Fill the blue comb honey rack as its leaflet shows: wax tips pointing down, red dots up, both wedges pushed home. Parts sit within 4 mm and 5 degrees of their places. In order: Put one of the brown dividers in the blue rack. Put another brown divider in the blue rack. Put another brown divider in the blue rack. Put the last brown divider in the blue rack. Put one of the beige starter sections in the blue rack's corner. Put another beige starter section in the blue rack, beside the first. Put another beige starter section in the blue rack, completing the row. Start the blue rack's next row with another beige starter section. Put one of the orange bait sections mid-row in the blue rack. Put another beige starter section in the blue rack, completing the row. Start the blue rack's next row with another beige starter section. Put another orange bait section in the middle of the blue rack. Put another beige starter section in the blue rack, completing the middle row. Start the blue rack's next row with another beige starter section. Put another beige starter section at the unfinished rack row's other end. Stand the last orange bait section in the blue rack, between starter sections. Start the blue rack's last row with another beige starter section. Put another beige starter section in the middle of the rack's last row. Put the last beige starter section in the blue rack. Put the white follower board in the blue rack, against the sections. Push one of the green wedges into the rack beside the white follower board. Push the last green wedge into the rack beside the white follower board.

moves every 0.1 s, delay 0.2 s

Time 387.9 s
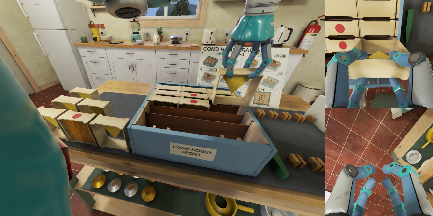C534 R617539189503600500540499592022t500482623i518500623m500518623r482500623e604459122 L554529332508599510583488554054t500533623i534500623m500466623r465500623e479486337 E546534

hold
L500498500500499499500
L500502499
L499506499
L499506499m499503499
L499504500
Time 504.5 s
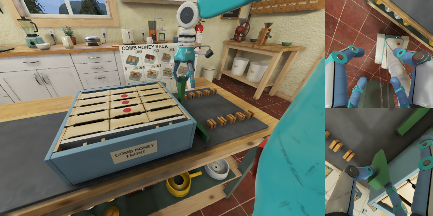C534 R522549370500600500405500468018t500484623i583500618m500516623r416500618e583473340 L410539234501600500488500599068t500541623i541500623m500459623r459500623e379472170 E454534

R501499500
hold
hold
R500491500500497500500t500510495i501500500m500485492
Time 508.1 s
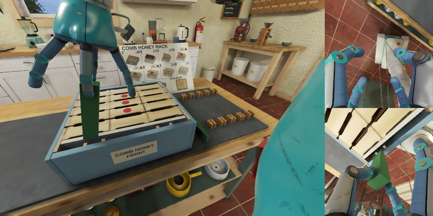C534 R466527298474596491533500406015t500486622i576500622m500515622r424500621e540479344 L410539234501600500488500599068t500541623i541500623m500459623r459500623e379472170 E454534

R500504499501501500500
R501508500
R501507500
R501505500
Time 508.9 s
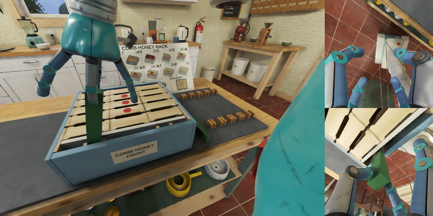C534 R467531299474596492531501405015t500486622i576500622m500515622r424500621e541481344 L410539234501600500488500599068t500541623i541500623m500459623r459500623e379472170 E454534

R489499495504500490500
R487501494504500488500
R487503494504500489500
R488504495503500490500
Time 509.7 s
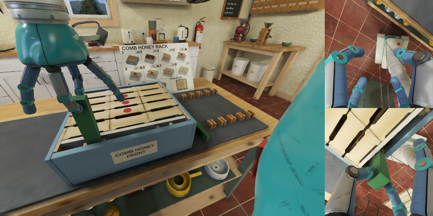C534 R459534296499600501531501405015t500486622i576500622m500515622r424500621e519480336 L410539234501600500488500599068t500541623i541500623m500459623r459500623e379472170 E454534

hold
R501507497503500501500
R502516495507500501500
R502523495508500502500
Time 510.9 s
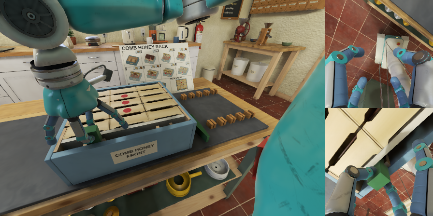C534 R459555296500600503532503405015t500486622i575500622m500515622r424500621e518490334 L410539234501600500488500599068t500541623i541500623m500459623r459500623e379472170 E454534

Rt500499500m500501500
Rt500498500m500502500
R501501500t500497500m500503500
Rt500496500m500504500
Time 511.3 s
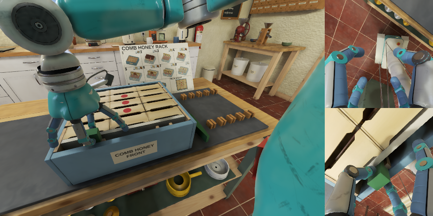C534 R458556296500600501532501405019t500484622i575500622m500517623r424500621e518491334 L410539234501600500488500599068t500541623i541500623m500459623r459500623e379472170 E454534

Rt500493500i509500495m500507500r491500495
Ri512500494r486500492
Rt500496501i515500491
Ri513500491r487500491
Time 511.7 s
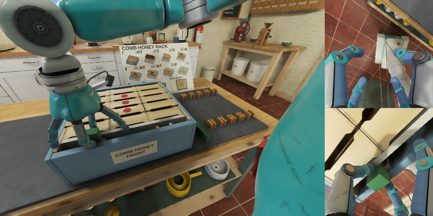C534 R459557296500600501532501405031t500477622i581500619m500522623r418500618e518492334 L410539234501600500488500599068t500541623i541500623m500459623r459500623e379472170 E454534

Ri510500492r491500493
Rr493500495
Rr497500498
Ri502500499r498500499
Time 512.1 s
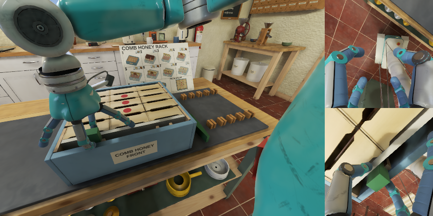C534 R459557296500600501532501405035t500476623i594500610m500524623r406500610e518492334 L410539234501600500488500599068t500541623i541500623m500459623r459500623e379472170 E454534

hold
R500497499i501500500
R500490499
R501480500e499486503
R504468502
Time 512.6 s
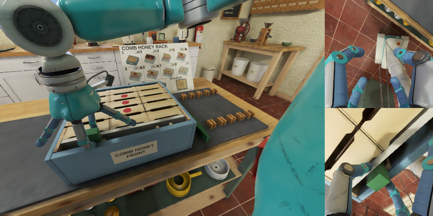C534 R458556296500600501532501405035t500476623i596500609m500524623r404500609e518491334 L410539234501600500488500599068t500541623i541500623m500459623r459500623e379472170 E454534

R507461504500501500500i501500499
R511471507500505499500
R515486510500511498500
R520495514499515499500
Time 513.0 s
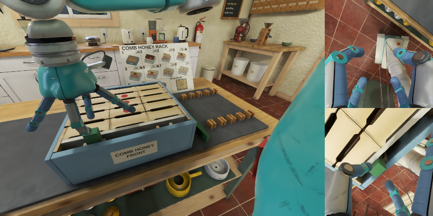C534 R460542298500600501530501405035t500476623i595500610m500524623r404500609e521482337 L410539234501600500488500599068t500541623i541500623m500459623r459500623e379472170 E454534

R526499517499517499500
R529501519499518498500
R529501520499518498500
R529500520499519498500
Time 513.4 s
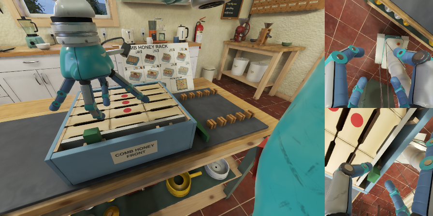C534 R470541304502600500507500400035t500476623i595500610m500524623r404500609e533482342 L410539234501600500488500599068t500541623i541500623m500459623r459500623e379472170 E454534

R530501521499519498500
R530501521499518499500
R529500520500518499500
R530500520500518498500
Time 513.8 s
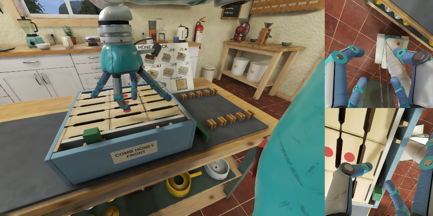C534 R483542314504600497478498402035t500476623i595500610m500524623r404500609e549480345 L410539234501600500488500599068t500541623i541500623m500459623r459500623e379472170 E454534

R530501520499519498500
R530501521499519499500
R529500521499518499500
R529500520499518498500
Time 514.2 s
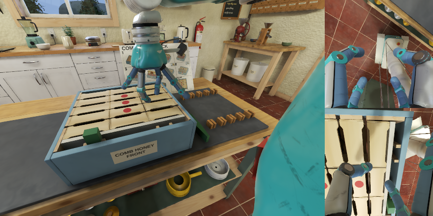C534 R496543323505600495451498413035t500476623i595500610m500524623r404500609e564478345 L410539234501600500488500599068t500541623i541500623m500459623r459500623e379472170 E454534

R530501520499518498500
R530501521499519498500e529486493
R530501521499519498500
R529501520500518499500
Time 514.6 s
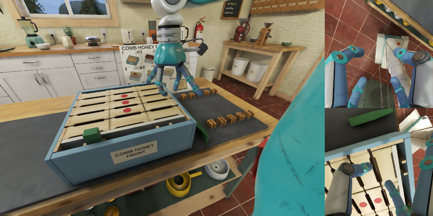C534 R509544332505600492429498430035t500476623i595500610m500524623r404500609e578473342 L410539234501600500488500599068t500541623i541500623m500459623r459500623e379472170 E454534

R528501520500518499500
R525500517499518498500
R521501514499517498500
R517506512500512499500
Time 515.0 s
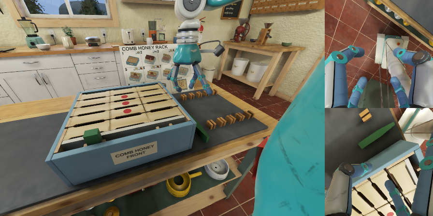C534 R522545341505599489412499453035t500476623i595500610m500524623r404500609e588468338 L410540234501600500488500599068t500541623i541500623m500459623r459500623e379473171 E454534

R515512510500507500500
R510515506500503500500
R505516502
R502510500
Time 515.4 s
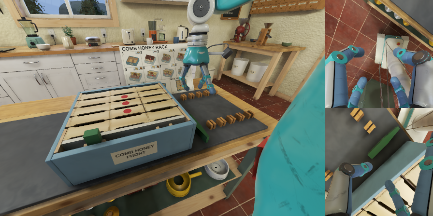C534 R529549346504599488405500468035t500476623i595500610m500524623r404500609e591468336 L410539234501600500488500599068t500541623i541500623m500459623r459500623e379472171 E454534

R501502500
hold
hold
hold
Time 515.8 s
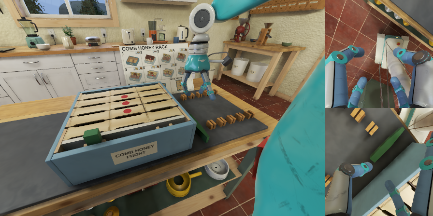C534 R530553346504599488405500468035t500476623i595500610m500524623r404500609e591470336 L410539234501600500488500599068t500541623i541500623m500459623r459500623e379472171 E454534

hold
R500502499
R500507499
R501515499
R501522499
R501530499
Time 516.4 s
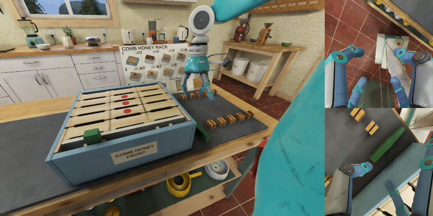C534 R530555346504599488405500468035t500476623i595500610m500524623r404500609e590472337 L410539234501600500488500599068t500541623i541500623m500459623r459500623e379472171 E454534

R500536499
R500538500
R501537500e490520503
R501532499
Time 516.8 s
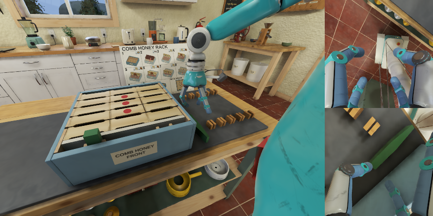C534 R529570346504599488405500468035t500476623i595500610m500524623r404500609e587481338 L410539234501600500488500599068t500541623i541500623m500459623r459500623e379472170 E454534

R500524500
R501516500
R501509499
R500503499
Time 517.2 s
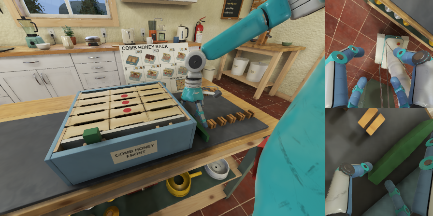C534 R530583346504599488405500468035t500476623i595500610m500524623r404500609e584487339 L410539234501600500488500599068t500541623i541500623m500459623r459500623e379472170 E454534

hold
hold
Rt500505500m500497501
Rt500511500m500489501
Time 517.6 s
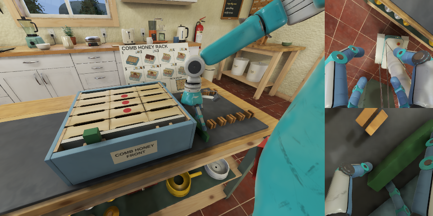C534 R530584346504599488405500468035t500476623i595500610m500524623r404500609e583488339 L410539234501600500488500599068t500541623i541500623m500459623r459500623e379472170 E454534

Rt500504499i501500499m500496499
Rt500503500m500497500
Rt500501499m500498499
Rt500506499i500500499m500493498r501500500
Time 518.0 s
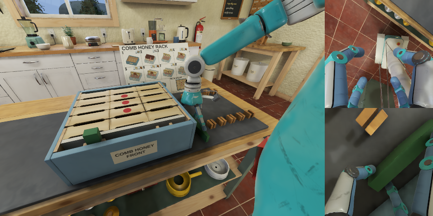C534 R530584346504599488405500468023t500482623i594500610m500519623r404500609e583488339 L410539234501600500488500599068t500541623i541500623m500459623r459500623e379472170 E454534

Rt500506498i498500501m500491497r503500503
Rt500499500i502500498m500499500r499500499
Rt500503498i503500498m500495498r499500499
Ri501500499m500494497r501500500
R501498499t500505498i499500501r504500503
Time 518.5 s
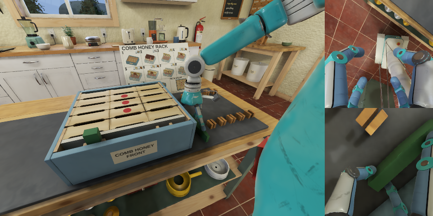C534 R530584346504599488405500468020t500484623i592500613m500517623r406500611e583488339 L410539234501600500488500599068t500541623i541500623m500459623r459500623e379472170 E454534

R501493498501500500500i497500503r505500504
R501486498503500501500i495500503m500495498r505500504
R502477497505500502500i497500502r505500504
R502472495505500502500i497500502r505500504
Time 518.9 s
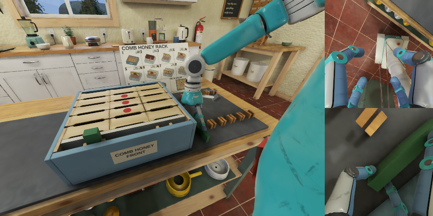C534 R530583346504599489405500468018t500484623i591500613m500516622r409500613e585486338 L410539234501600500488500599068t500541623i541500623m500459623r459500623e379472170 E454534

R503471493505500502500i495500503
R503471492505500502500r501500501
R504471489504500501500r498500498
R505473486
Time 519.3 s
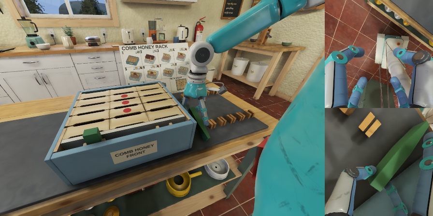C534 R531571344501600497405500468018t500485623i586500616m500516623r414500617e591477337 L410539234501600500488500599068t500541623i541500623m500459623r459500623e379472170 E454534

R506476484
R506477482500500500500
R506476483
R506476485
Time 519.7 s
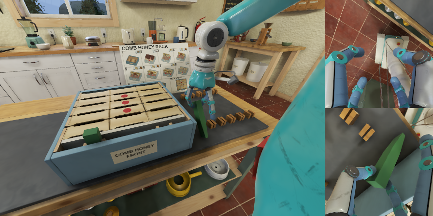C534 R533560337500600500405500468018t500485623i584500617m500516623r415500617e595469334 L410539234501600500488500599068t500541623i541500623m500459623r459500623e379472170 E454534

R504479490
R502483496
R501490499
hold
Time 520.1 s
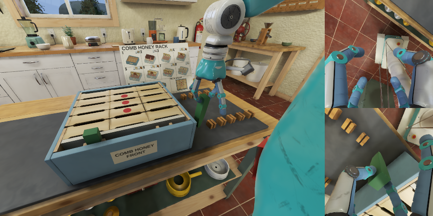C534 R534551332500600500405500468018t500485623i584500617m500516623r415500618e598463331 L410539234501600500488500599068t500541623i541500623m500459623r459500623e379472171 E454534

hold
hold
hold
R500499500
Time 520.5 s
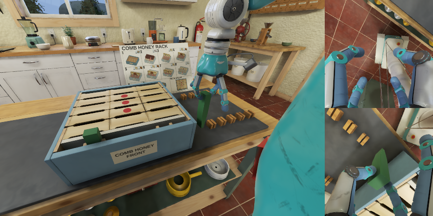C534 R535549332500600500405500468018t500485623i584500617m500516623r415500618e598462331 L410539234501600500488500599068t500541623i541500623m500459623r459500623e379472170 E454534

hold
hold
R500490499500496500500t500506497m500491496
R500480499500492500500t500514492m500480489
